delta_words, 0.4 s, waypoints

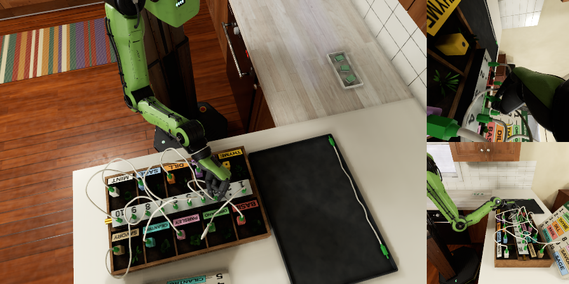R -13 877 224, -15 63 -76, 96 -8 -25, 1, tips 16 36 124, 16 58 125, 6 44 63, -10 42 56. Base. Camera 1934, -2 90 43, 100 2 0

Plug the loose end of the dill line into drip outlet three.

R right 1 down 3 away 1 tipaway 0 close 1t501517493i503483492m500500500r500500500 B500500500
